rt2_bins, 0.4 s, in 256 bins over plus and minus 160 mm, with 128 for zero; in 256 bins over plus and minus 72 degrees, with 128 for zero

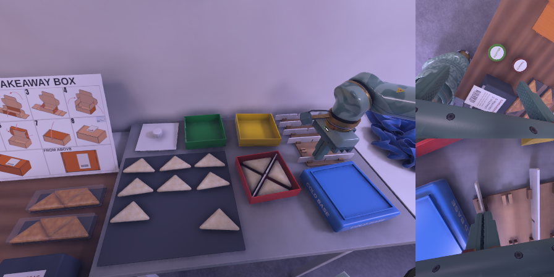R 404 -464 38, 0 0 -100, 97 -26 0, 2. L 285 429 155, -1 0 -100, 100 0 -1, 110. Base. Head -21 46. Camera 187 -28 470, 66 -25 -71, -35 -94 0

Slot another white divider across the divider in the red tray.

0 130 138 156 128 128 123 255 128 128 128 128 128 128 0 128 128 128 128 128
